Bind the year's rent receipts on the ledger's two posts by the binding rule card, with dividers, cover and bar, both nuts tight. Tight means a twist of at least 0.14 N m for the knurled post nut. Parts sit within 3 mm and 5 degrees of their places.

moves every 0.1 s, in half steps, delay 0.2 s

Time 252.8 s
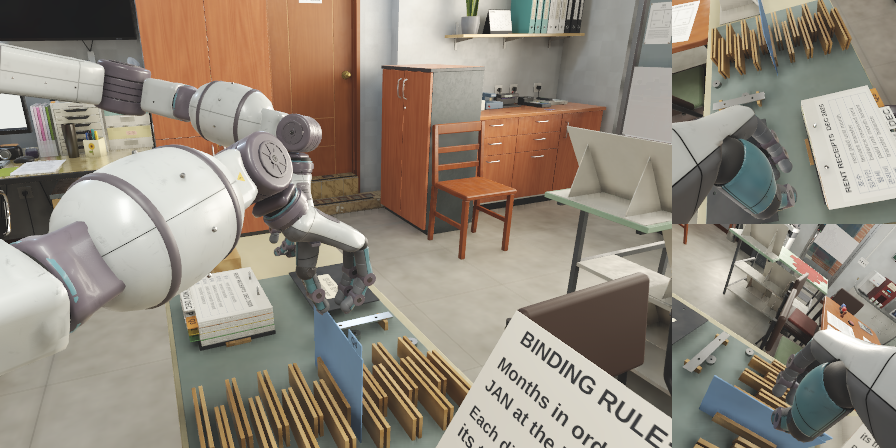C521 R497594417500600500593500537014t521541653i534575655m510575655e418547305 L466607506457586528450451572018t521461653i530423654m506423655e374524542

R500546500
R500546500
R500540500
R500524500
R500510500
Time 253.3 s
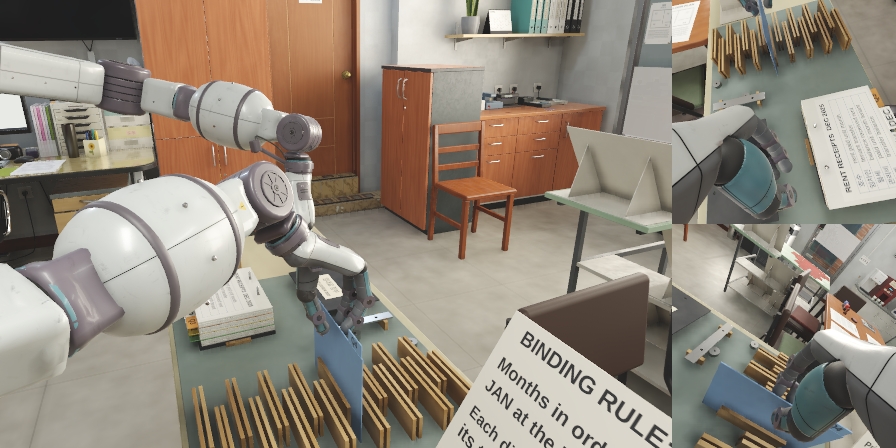C521 R497605417500600500593500537014t521541653i534575655m510575655e416551306 L466607506457586528450451572018t521461653i530423654m506423655e374524542

R500500500
hold
Rt500501500i500497500m500498500
R500500500t500504500i500494500m500494500
Ri500494500
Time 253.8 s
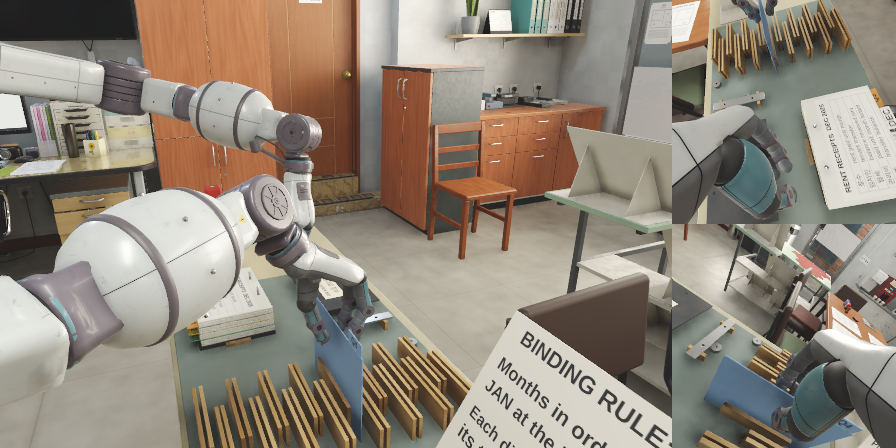C521 R497608417500600500593500537014t521541653i534575655m510575655e416553306 L465607506457586528450451572018t521461653i530423654m506423655e374523542

Rt500504500i500493499m499494499
Rt500504500i500494499m499494499
Rt500504500m500495500
Rt500502500i499500500
Rt501508497i498496498m500498498
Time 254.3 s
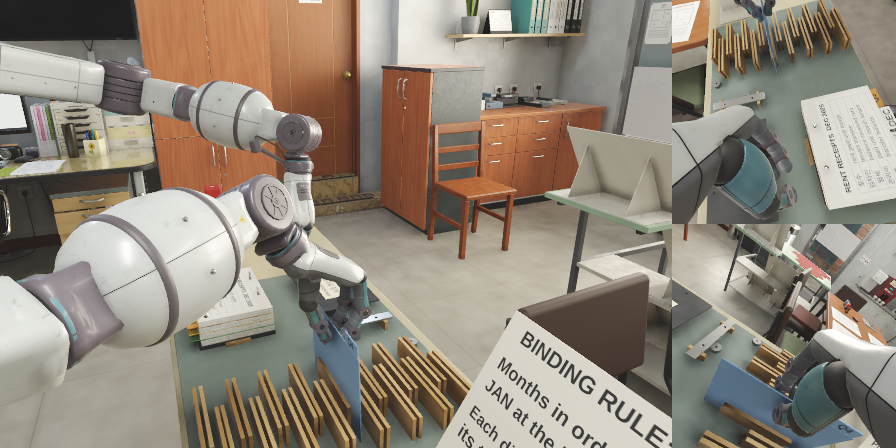C521 R497608417500600500593500537000t522546653i534566655m509567654e416553306 L466607506457586528450451572018t521461653i530423654m506423655e374524542

Rt502518493i497491496m499494495
Rt503526489i497487494m498490493
R501500501t503524490
Rm499489495
R500498500
R500486500t503523491
